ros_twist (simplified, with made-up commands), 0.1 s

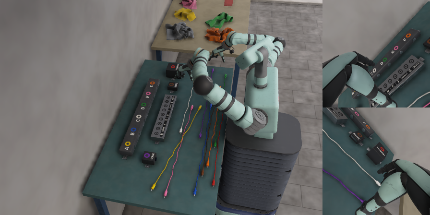R 311 -462 1013, 0 -1 -100, 100 0 0, 61, tips 13 -11 103, 13 89 104, 5 37 63. L 460 -68 1142, 0 0 -100, -100 0 0, 61, tips 13 11 103, 13 -89 104, 5 -37 62. Base. Camera 185 1324 2275, 21 -69 -69, -97 -24 -5

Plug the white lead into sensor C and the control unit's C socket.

right_twist: {linear: {x: 0.005, y: -0.014, z: -0.008}, angular: {x: 0.00, y: 0.00, z: 0.00}}
right_gripper: {position: 0.060}
right_thumb: {thumb_x: 0.000, thumb_y: 0.000, thumb_z: 0.000}
right_index: {index_x: 0.000, index_y: 0.000, index_z: 0.000}
right_middle: {middle_x: 0.000, middle_y: 0.000, middle_z: 0.000}
left_twist: {linear: {x: 0.005, y: -0.016, z: -0.003}, angular: {x: 0.00, y: 0.00, z: 0.00}}
left_gripper: {position: 0.061}
left_thumb: {thumb_x: 0.000, thumb_y: 0.000, thumb_z: 0.000}
left_index: {index_x: 0.000, index_y: 0.000, index_z: 0.000}
left_middle: {middle_x: 0.000, middle_y: 0.000, middle_z: 0.000}
cmd_vel: {linear: {x: 0.000, y: 0.000}, angular: {z: 0.00}}
